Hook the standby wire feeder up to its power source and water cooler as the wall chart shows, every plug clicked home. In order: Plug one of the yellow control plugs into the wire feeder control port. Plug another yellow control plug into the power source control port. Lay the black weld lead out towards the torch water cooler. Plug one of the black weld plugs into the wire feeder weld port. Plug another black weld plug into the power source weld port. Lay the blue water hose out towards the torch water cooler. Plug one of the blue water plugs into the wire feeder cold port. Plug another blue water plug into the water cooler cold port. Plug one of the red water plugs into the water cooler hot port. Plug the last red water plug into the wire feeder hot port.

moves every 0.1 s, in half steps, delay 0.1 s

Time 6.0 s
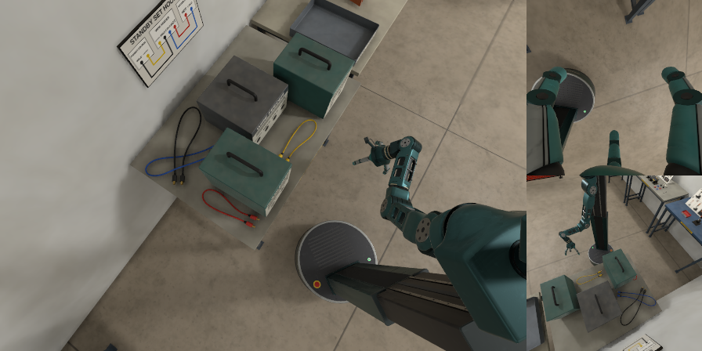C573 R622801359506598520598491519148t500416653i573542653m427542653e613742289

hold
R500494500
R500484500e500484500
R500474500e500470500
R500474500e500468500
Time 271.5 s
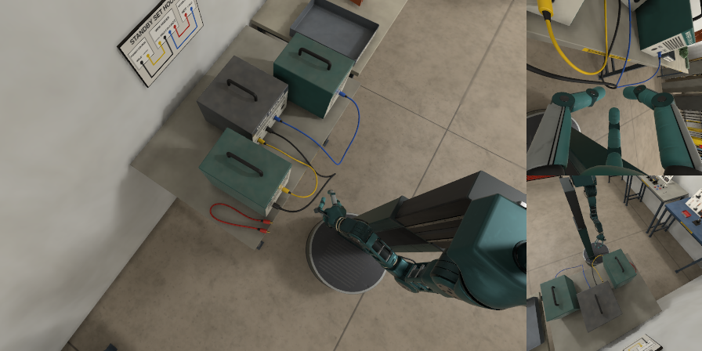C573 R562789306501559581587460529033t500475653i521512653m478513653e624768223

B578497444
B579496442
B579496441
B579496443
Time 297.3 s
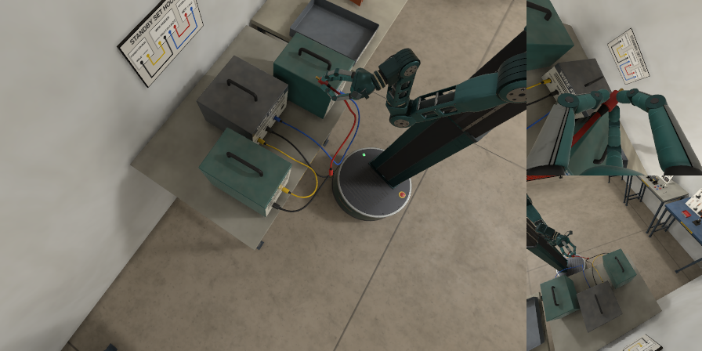C573 R547696392410529532515452587015t500483651i511506650m484509651e628731380

R507502531503506499500t499512494i500495499m513486490
R508502542503508499500t499512494i500495499m514486490
R510504550503510499500t499512494i500495499m514485490
R511504557503512499500t499512494i500495499m513486490
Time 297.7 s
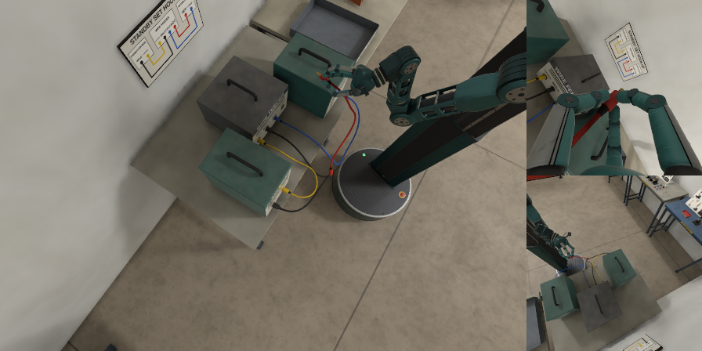C573 R549696399411529536519451585015t500483651i511506650m484509651e629731383

R512504564504512500500t499512494i500495499m513486490
R513506573504514500500t499512494i501495499m513486490
R514512582503514497500t499512494i501495500m513486491
R507522581500512496500t499509495i502496500m511488492
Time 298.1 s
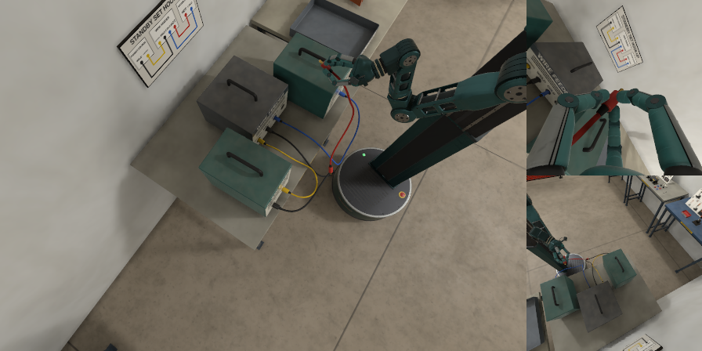C573 R551698413415528545526449582016t500483651i511506650m484509651e632731388

R500528578498510495500t499508497i503497501m509490495
R495532569496508494500t499510495i502497500m510489494
R492530560494506493500t499512494i499495499m511488493
R493528549494504493500t499513494i496494498m513487492
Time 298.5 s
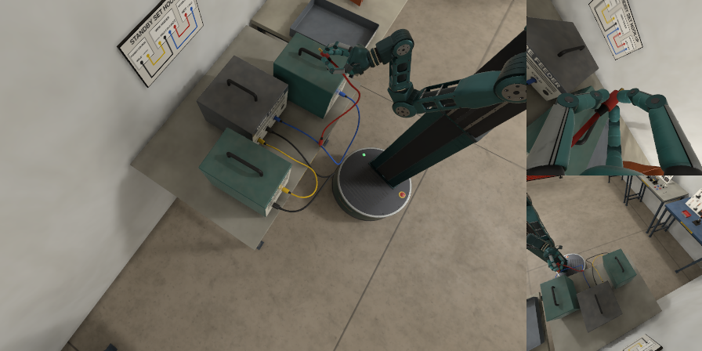C573 R551705430420533550530449581017t500483651i512507650m484509651e634730393

R495526543496504494500t499513494i495493497m514487491
R496522540497502497500t499513494i496493497m514487491
R497518533497502497500t499513494i497494497m513487491
R498510521t499513494i497494497m513487491
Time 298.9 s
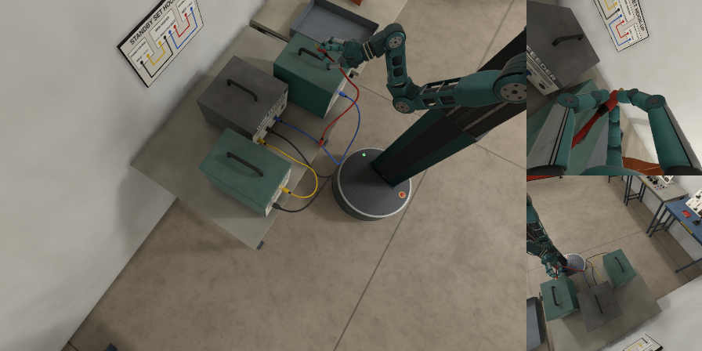C573 R550709438421536550529451582016t500483651i511506650m484509651e634729396

Rt499513494i497494497m513487491
Rt499513494i498494498m514487491
Rt499513494i498495498m514486491
Rt499513494i498495499m514486491
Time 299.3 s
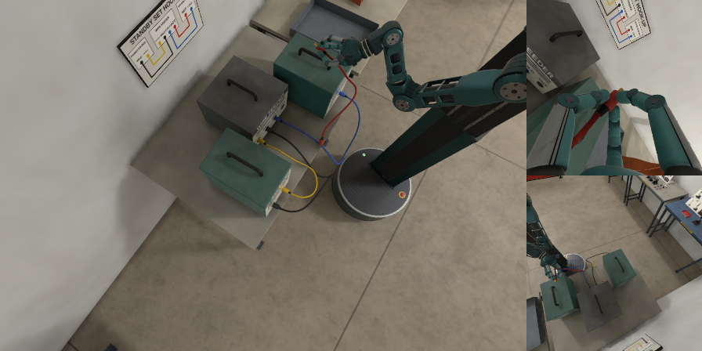C573 R550710440422537550529451582015t500483651i510506649m484509651e634729397

Rt499513494i498495499m514486491
Rt499512493i498495498m514486490
Rt499512493i499495498m514486490
Rt499513493i499495498m514486490
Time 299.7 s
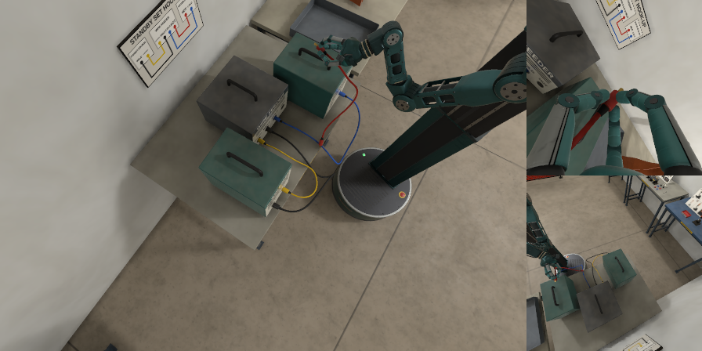C573 R550710440422537550529451582015t500483651i510506650m484509651e634729397

Rt499512494i499495498m514486490
Rt499512494i499495498m514486490
Rt499512495i499495499m513486491
Rt499512494i499495499m513486490
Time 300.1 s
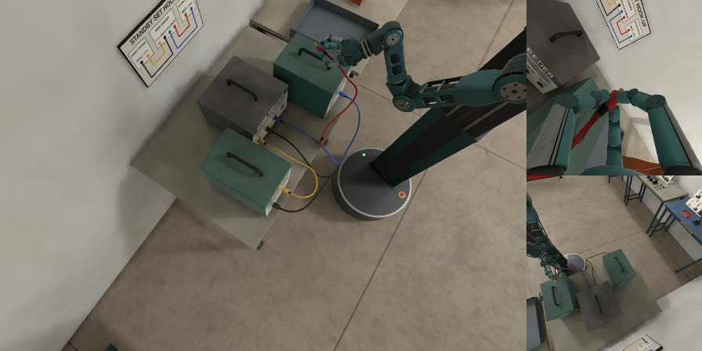C573 R550710440422537550529451582015t500483651i511506649m484509651e634729397

Rt499513494i499495499m514486490
Rt499513494i499495499m514486491
Rt499512494i499495499m513486491
Rt499512494i499495499m513486491
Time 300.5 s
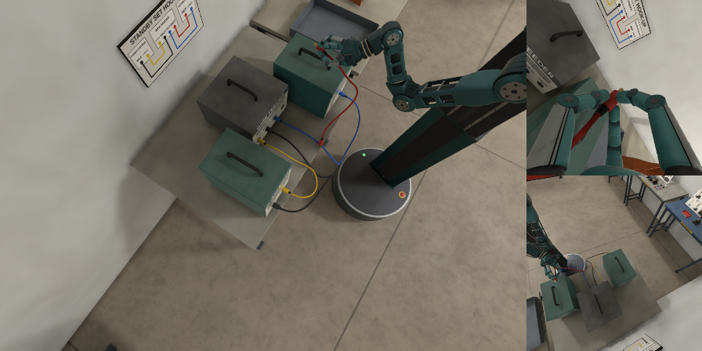C573 R550710440422537550529451582015t500483651i511506650m484509651e634729397

Rt499513494i499495499m513486491
Rt499513494i499495499m513486491
Rt499513493i499495498m513486490
Rt499512494i500495499m513486490
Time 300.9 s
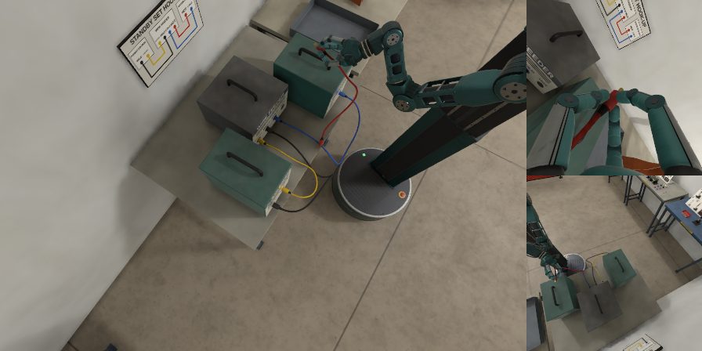C573 R550710440422537550529451582015t500483651i511506650m484509651e634729397

Rt499513494i500495499m513485491
Rt499512494i500495499m513486491
Rt499512494i500495499m513486491
Rt499512494i500495499m513485490
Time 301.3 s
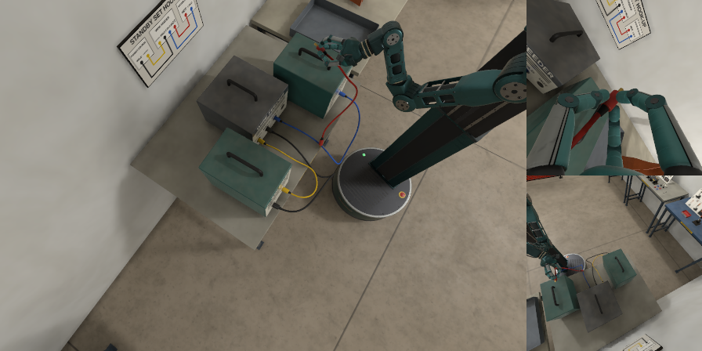C573 R550710440422537550529451582015t500483651i511506650m484509651e634729397

R500498500t499513493i500495499m513485490
R497486503t499513493i500495499m513485490
R492474508498502499500t499512494i500495499m513485490
R490468509t499512494i500495499m513485490
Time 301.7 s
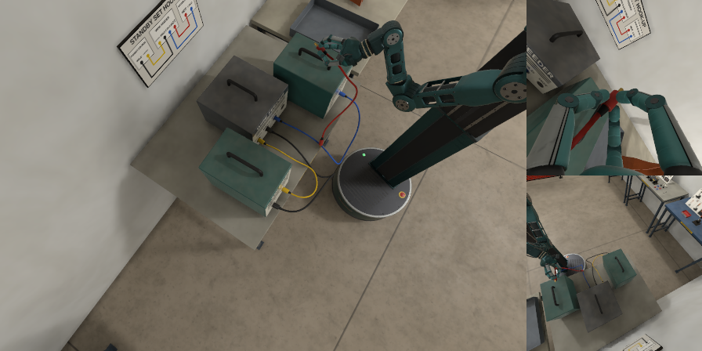C573 R550708440422537550530451582015t500483651i511506650m484509651e632727398

R490468509t499512494i500495499m513485490
R490468509498502499500t499512494i500495499m513485490
R490468509t499512494i500495499m513485490
R490468509499502497500t499512494i500495499m513485490
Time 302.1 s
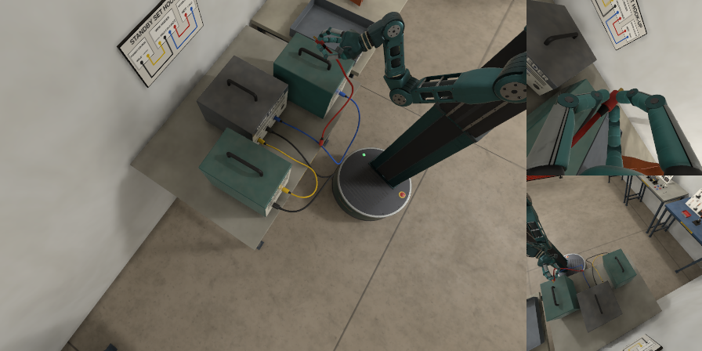C573 R547701442423538551531452582015t500483651i511506650m484509651e628723401

R490468509t499512494i500495499m513485490
R490468509t499512494i501495499m513485490
R492470510498502499500t499512494i501495499m513485490
R492472508t499512494i501495500m513485490
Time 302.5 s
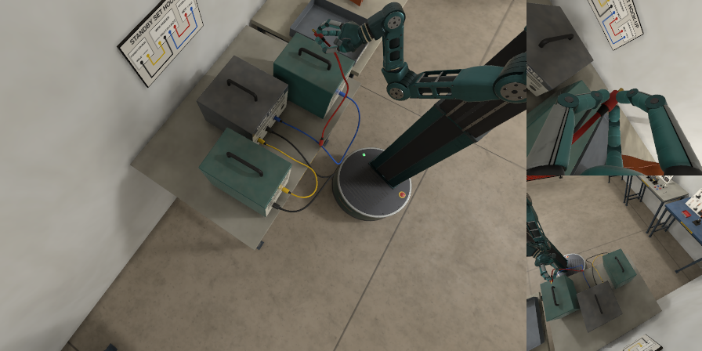C573 R545695444424539552531452582015t500483651i511506649m484509651e624717405

R492474508t499512494i501495500m514485490
R496484505t499512494i501495500m514485490
Rt499512494i500495499m513485490
Rt499512494i500495499m513486490
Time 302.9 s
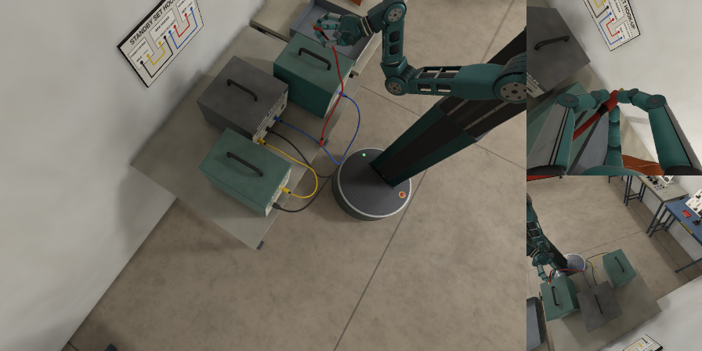C573 R544691445424539552531452582016t500483651i511506650m484509651e622715406

Rt499512494i500495499m513486490
Rt499512494i500495499m513486491
Rt499512494i500495499m513486491
Rt499513493i500494499m513486490
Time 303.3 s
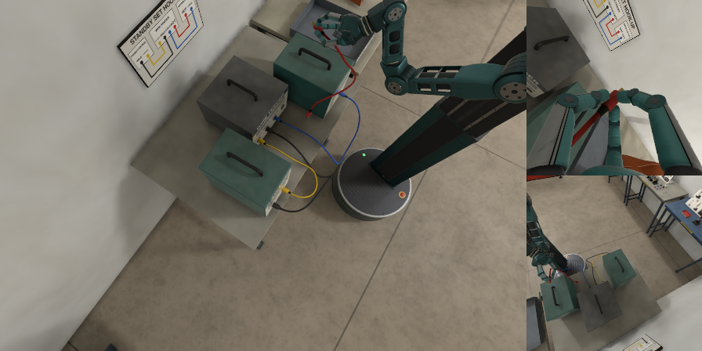C573 R544691445424539552531452582016t500483651i511507650m484509651e622715406

Rt499513494i500494500m513486491
Rt499512494i500494499m513486491
Rt499512494i500494499m513486491
Rt499512494i500494499m513486491
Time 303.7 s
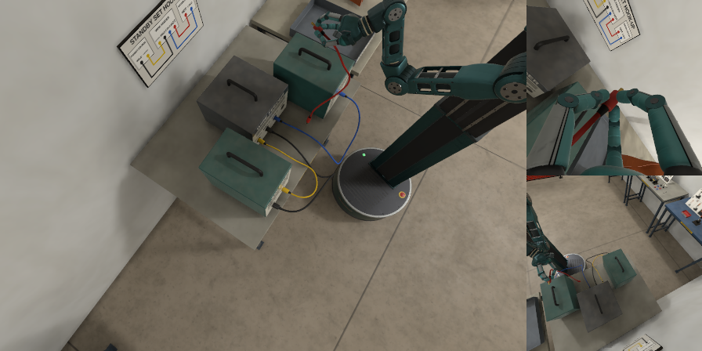C573 R544691445424539552531452582015t500483651i511506650m484509651e622715406

Rt499513494i500494499m513486491
Rt499513494i500494499m513486491
Rt499512494i500494499m513486491
Rt499513494i500494499m513486491
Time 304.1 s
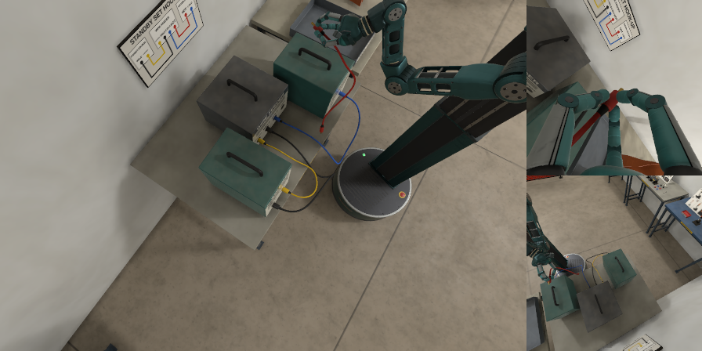C573 R544691445424539552531452582016t500483651i511506650m484509651e622715406

Rt499513494i500494499m513486491
Rt499513493i501494499m513486491
Rt499513494i500494499m513486491
Rt499512494i500494499m513486491
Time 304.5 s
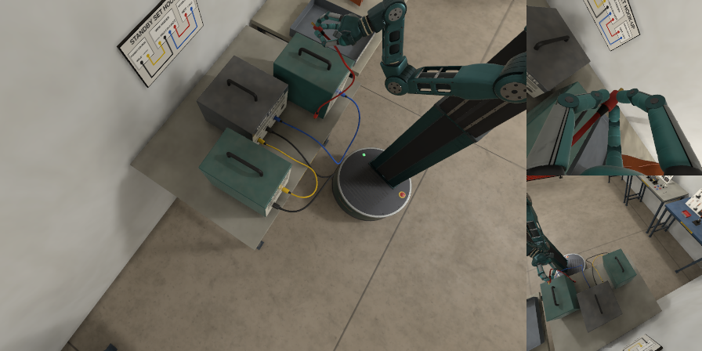C573 R544691445424539552531452582016t500483651i511506650m484509651e622715406

Rt499513494i500494499m513486491
Rt499513494i501494499m513486491
Rt499513494i501494499m513486491
Rt499513494i501494499m513486491
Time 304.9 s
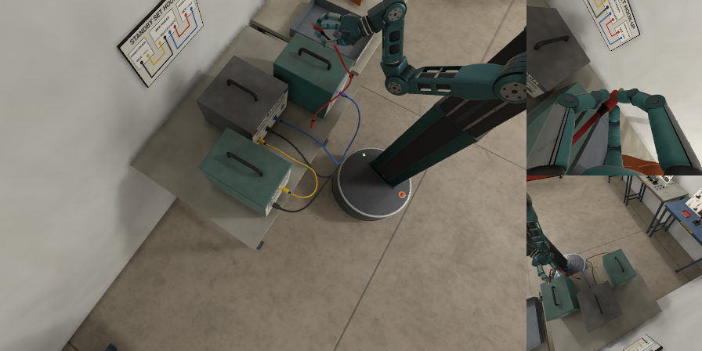C573 R544691445424539552531452582016t500483651i511506650m484509651e622715406

Rt499513494i500494499m513486491
Rt499513493i500494499m513486491
Rt499513493i500494499m513486491
Rt499513493i500494499m513486491
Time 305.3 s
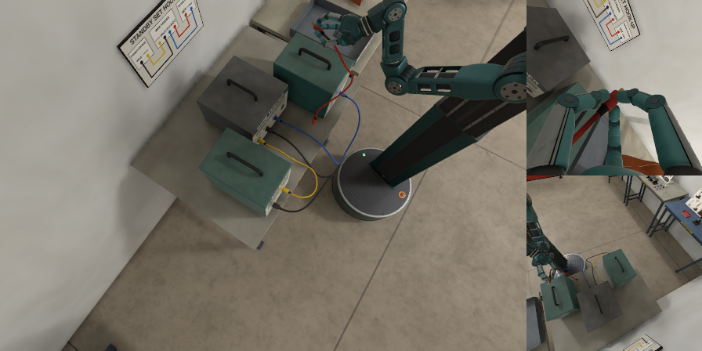C573 R544691445424539552531452582016t500483651i511506650m484509651e622715406

Rt499512494i500494499m513486491
Rt499512494i500494499m513486491
Rt499512494i500494499m513486491
Rt499512494i500494499m513486491
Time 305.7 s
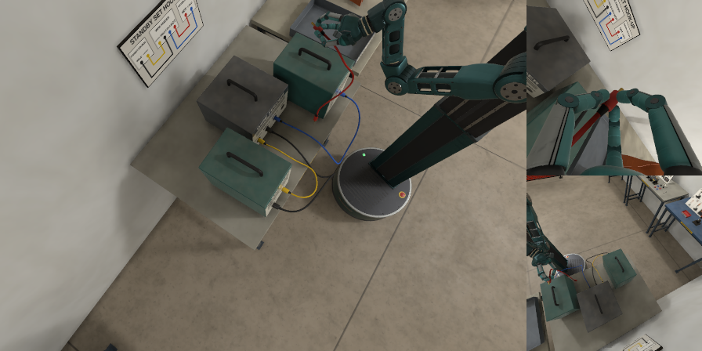C573 R544691445424539552531452582016t500483651i511506650m484509651e622715406

Rt499512494i500494499m513486491
Rt499512494i500494499m513486491
Rt499512494i500494499m513486491
Rt499512494i500494499m513486491
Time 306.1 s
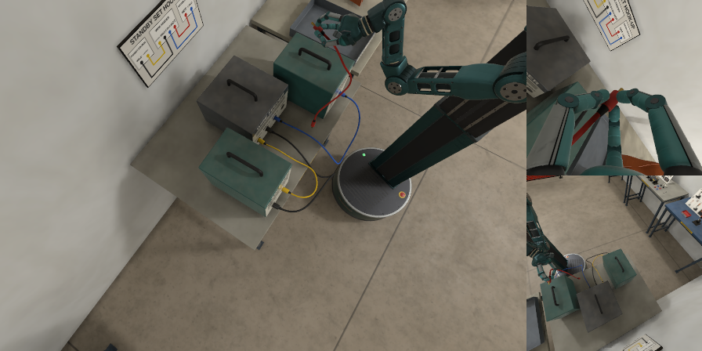C573 R544691445424539552531452582016t500483651i511506650m484509651e622715406

Rt499512494i500494499m513486491
Rt499512494i500494499m513486491
Rt499512494i500494499m513486491
Rt499512494i500494499m513486491
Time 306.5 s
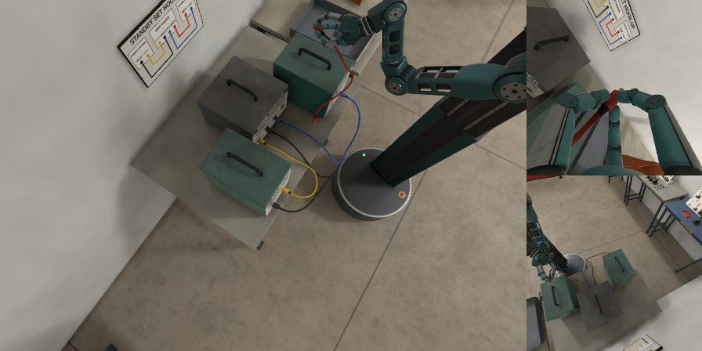C573 R544691445424539552531452582016t500483651i511506650m484509651e622715406

Rt499512494i500494499m513486491
Rt499512494i500494499m513486491
Rt499512494i500494499m513486491
Rt499512494i500494499m513486491
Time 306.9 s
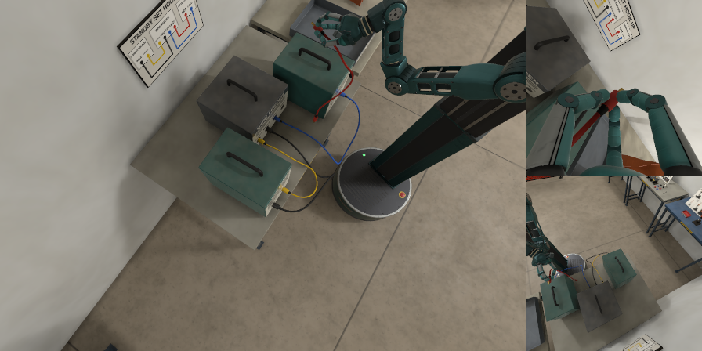C573 R544691445424539552531452582016t500483651i511506650m484509651e622715406

Rt499512494i500494499m513486491
Rt499512494i500494499m513486491
R500502500t499512494i500494499m513486491
R500512500t499512494i500494499m513486491e498512499
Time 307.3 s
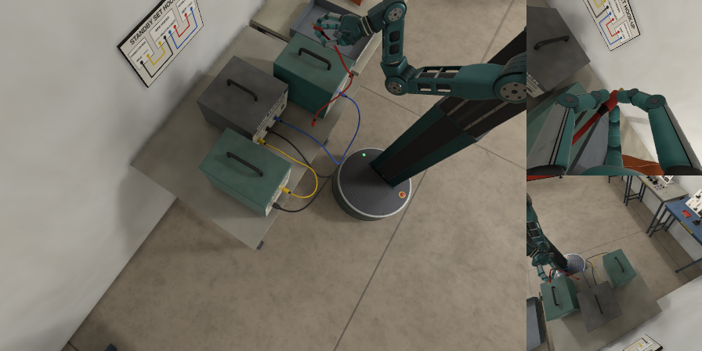C573 R544691445424539552531452582016t500483651i511506650m484509651e622715406

R500526500t499512494i500494499m513486491e498526499
R500538500t499512494i500494499m513486491e498540499
R498548499t499512494i500494499m513486491e501546498
R498556499t499512494i500494499m513486491e504552495
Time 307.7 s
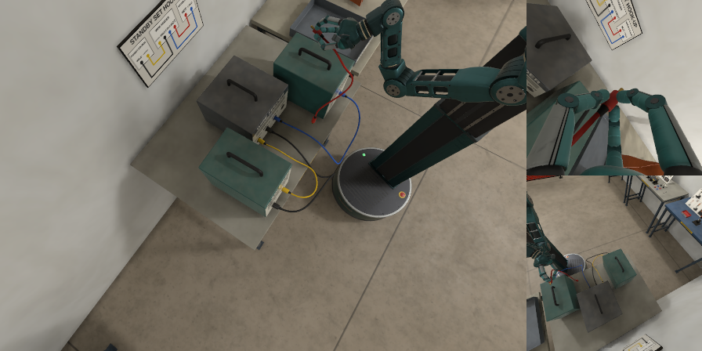C573 R544697445424539552531452582016t500483651i511506650m484509651e622722406

R501550498t499512494i500494499m513486491e502548496
R503546499t499512494i500494499m513486491e501546498
R500542500t499512494i500494499m513486491e500544500
R500542500t499513493i500494499m513486491e500542500
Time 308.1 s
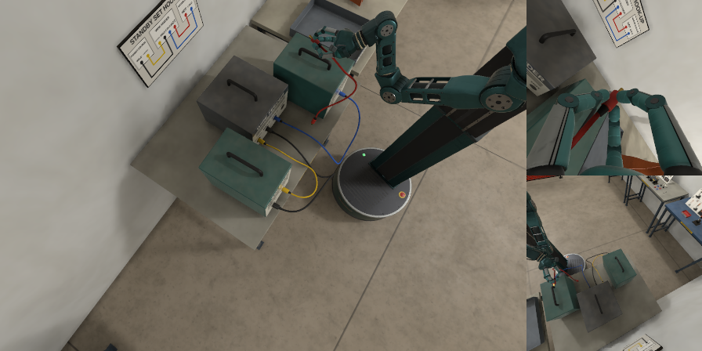C573 R544708445424539552531452582016t500483651i511506650m484509651e623732406

R500540500t499513493i501494499m513486491e498540499
R500538500t499512494i501494499m512486491e498540499
R500540500t499509495i501495499m510488493e498540499
R500540500t499508497i502497500m508490495e498540499
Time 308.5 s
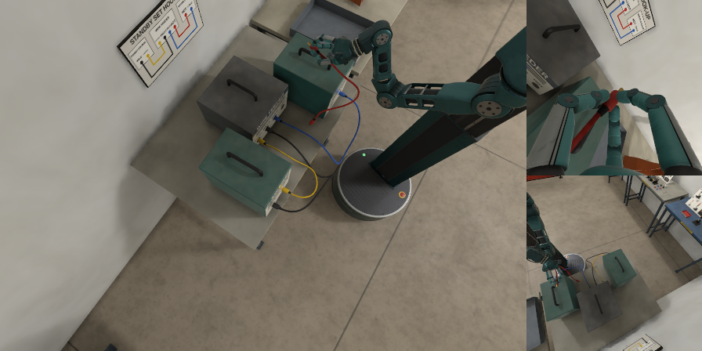C573 R544717445424539552531452582016t500483651i511506650m484509651e623741406

R500540500t499509496i502497500m508490495e500542500
R500534500t499510495i502497500m508490494e497538503
R500522500t499510495i502496500m508490495e494528504
Rt499510495i502496500m508490495
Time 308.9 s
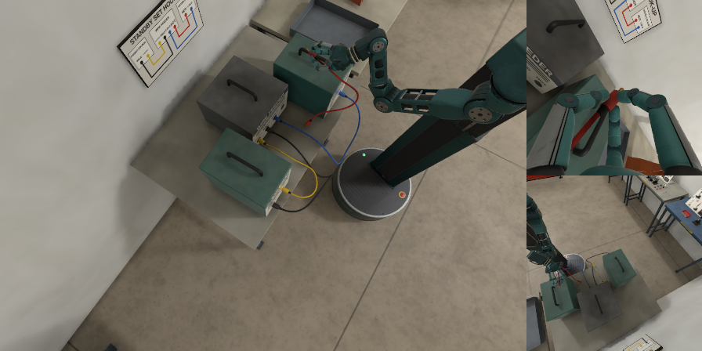C573 R544725445424539552531452582016t500483651i512507650m484509651e622748406

Rt499510496i502496500m509490495
Rt499510496i501496500m509490495
Rt499510495i501496499m509490494
Rt499510495i501496499m509490494
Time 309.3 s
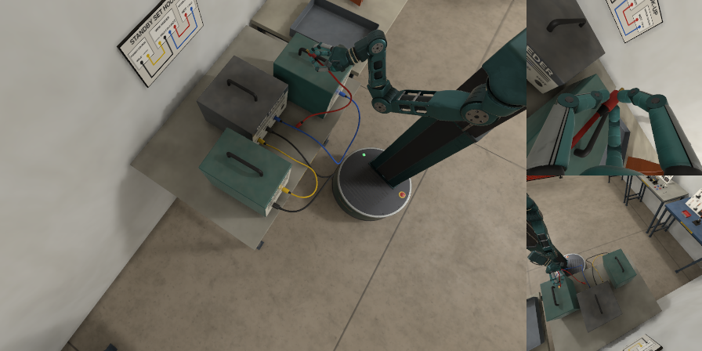C573 R544725445424539552531452582017t500483651i512507650m484509652e622748406

Rt499510496i501496500m509490494
Rt499509496i501496500m509490494
Rt499509496i501496500m509490494
Rt499509495i501496499m509490494
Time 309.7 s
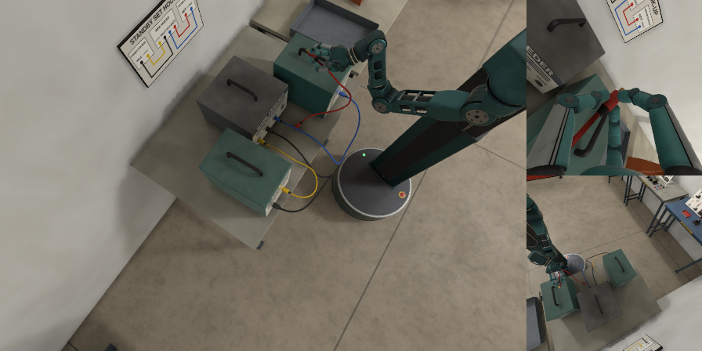C573 R544725445424539552531452582017t500483651i512507650m484509652e622748406

Rt499510495i501495499m509490494
Rt499509495i501495499m509490494
Rt499509496i500495500m509490494
Rt499509496i500495500m509490494
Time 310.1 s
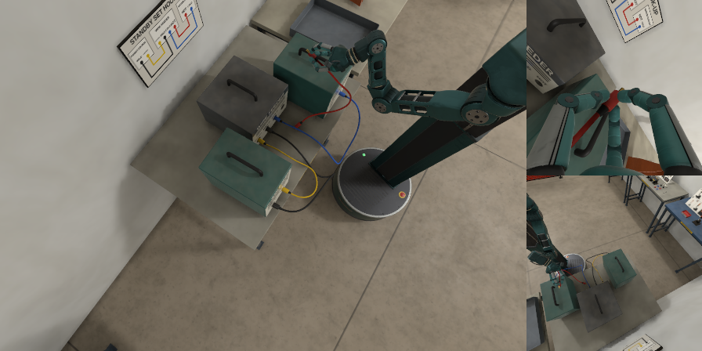C573 R544725445424539552531452582017t500483651i513507650m484509652e622748406

Rt499509496i500495500m509490494
Rt499509495i501495499m509490494
Rt499509496i501495499m509490494
Rt499509496i501495499m509490494
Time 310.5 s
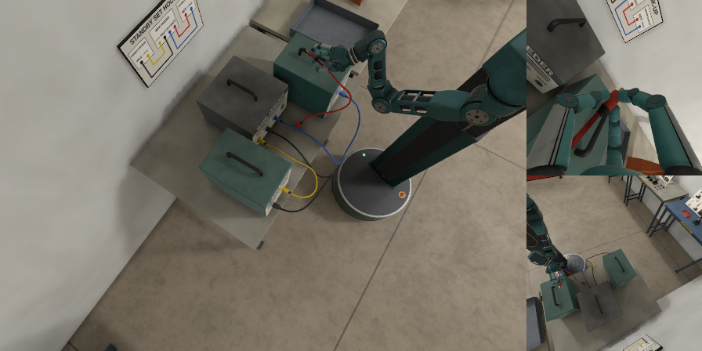C573 R544725445424539552531452582017t500483651i512507650m484509651e622748406

Rt499509496i501495499m509490494
Ri501495499m509490494
Ri501495499m509490494
Ri501495499m509490494
